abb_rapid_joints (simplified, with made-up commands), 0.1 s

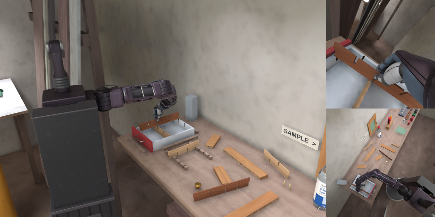R joints 81 84 -115 66 151 -41 -65, 412 -508 966, -4 16 -99, 96 27 1, 0, tips 13 33 104, 19 45 106, 5 45 105, -8 32 50, -18 34 44. Torso joints 782. Base. Camera -1214 -49 1796, 87 -27 -41, -31 -95 -5
MoveAbsJ [80.9,83.5,-115.5,66.4,150.6,-40.7,-65.1], v10, fine, tool0;
g_MoveTo 0.0;
Set_thumb [12.9,33.0,103.9];
Set_index [18.7,45.0,105.7];
Set_middle [4.8,44.5,104.9];
Set_ring [-7.9,32.0,49.5];
Set_little [-17.9,34.1,44.1];
Set_torso [781.6];
Set_base [0.0,0.0,0.0];

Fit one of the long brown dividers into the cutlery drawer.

MoveAbsJ [79.8,83.0,-115.4,65.8,152.0,-40.3,-66.4], v50, fine, tool0;
Set_thumb [17.0,62.3,87.2];
Set_index [16.1,28.6,97.3];
Set_middle [4.0,29.7,96.1];
Set_ring [-8.0,32.0,49.5];
Set_little [-17.7,34.1,43.9];
Set_base [0.0,-0.2,0.0];
